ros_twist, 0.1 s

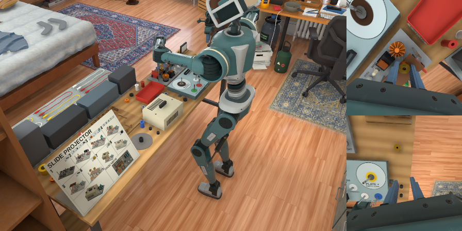R 390 -473 152, 1 0 -100, 26 -96 0, 31. L 526 -25 97, -1 0 -100, 86 52 -1, 28. Base. Camera -457 1410 1201, 39 -63 -67, -85 -52 -1

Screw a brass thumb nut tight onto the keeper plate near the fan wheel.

right_twist: {linear: {x: 0.000, y: 0.000, z: 0.000}, angular: {x: 0.00, y: 0.00, z: 0.00}}
right_gripper: {position: 0.031}
left_twist: {linear: {x: 0.001, y: 0.001, z: 0.000}, angular: {x: -0.06, y: 0.04, z: -1.99}}
left_gripper: {position: 0.025}
cmd_vel: {linear: {x: 0.000, y: 0.000}, angular: {z: 0.00}}
